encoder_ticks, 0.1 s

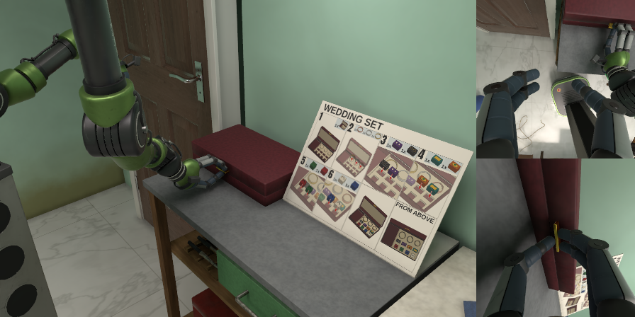R joints -29 -1 63 -38 -45 74, 534 -143 849, 89 -36 -28, 26 -11 96, 5, tips 0 -10 145, 12 12 147, -12 13 146. L joints -5 -3 114 44 -104 82, 460 103 1043, 25 -9 -96, -37 -93 0, 50, tips 0 34 145, 12 -33 147, -12 -33 147. Torso joints 809. Camera -424 -798 1514, 75 46 -47, 51 -86 -4
1720,2032,2763,1619,1537,2893,5,0,-10,145,12,12,147,-12,13,146,1990,2012,3340,2547,862,2978,50,0,34,145,12,-33,147,-12,-33,147,809

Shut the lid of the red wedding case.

1720,2035,2755,1617,1541,2897,3,0,-9,144,12,10,147,-12,13,146,1990,2013,3339,2547,862,2978,50,0,34,145,12,-33,146,-12,-33,146,809
